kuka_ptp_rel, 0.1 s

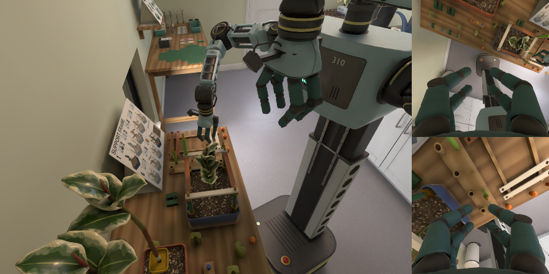R joints 71 75 -103 120 -111 67 13, 358 -303 183, -1 0 -100, -80 -60 1, 25, tips 19 -20 131, 19 21 131, -19 20 131, -19 -20 131. L joints 142 37 -109 98 -48 99 -32, 404 137 595, 0 0 -100, 0 -100 0, 30, tips 19 23 131, 19 -23 131, -19 -23 131, -19 23 131. Torso joints 824. Base. Camera 676 389 834, -31 -69 -65, -89 45 -6

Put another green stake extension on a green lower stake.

R: PTP_REL {A1 0.65, A2 -0.06, A3 -1.54, A4 -0.20, A5 -0.42, A6 -0.87, A7 -0.10}
L: GRIP(29.9)
